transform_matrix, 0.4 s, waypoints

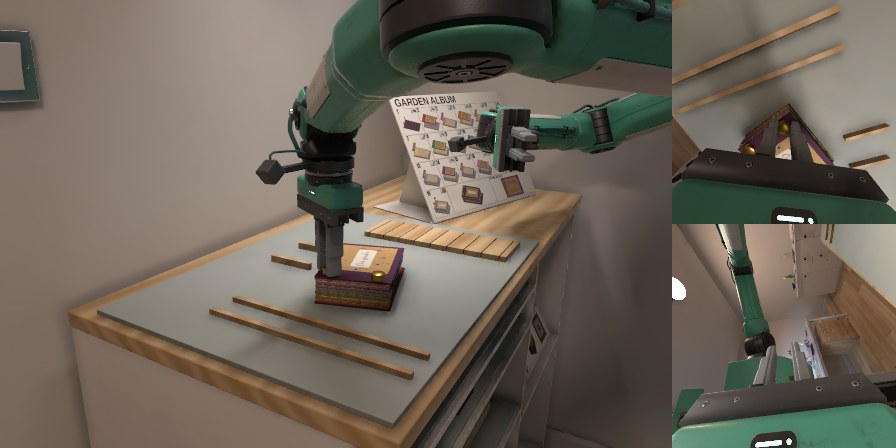R 375 60 205, -58 81 0, 0 0 -100, 22. L 527 392 66, -1 0 -100, 91 -42 -1, 18. Base. Camera 94 936 335, 59 -76 -29, -79 -61 0
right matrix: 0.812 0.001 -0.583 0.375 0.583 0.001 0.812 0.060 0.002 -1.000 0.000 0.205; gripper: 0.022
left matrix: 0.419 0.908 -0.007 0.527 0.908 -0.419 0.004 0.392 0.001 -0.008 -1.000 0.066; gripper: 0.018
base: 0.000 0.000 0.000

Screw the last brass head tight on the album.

right matrix: 0.813 0.003 -0.583 0.375 0.583 0.003 0.813 0.060 0.004 -1.000 0.001 0.205
left matrix: 0.959 0.282 -0.011 0.528 0.282 -0.959 0.004 0.392 -0.010 -0.007 -1.000 0.065; gripper: 0.010
